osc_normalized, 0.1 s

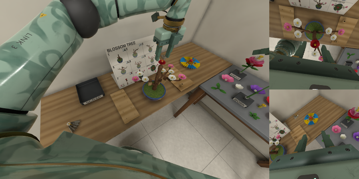R 657 -455 349, 73 19 -66, 25 -97 -1, 49. L 554 -19 324, 2 2 -100, 64 -77 0, 51. Base. Head 14 54. Camera 154 17 581, 56 14 -81, 24 -97 0

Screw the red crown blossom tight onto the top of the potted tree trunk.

[0.000, 0.000, 0.000, 0.000, 0.000, 0.000, 0.11, 0.000, 0.104, 0.060, 0.043, -0.079, -0.136, 0.08, 0.000, 0.000, 0.000, 0.000, 0.000]
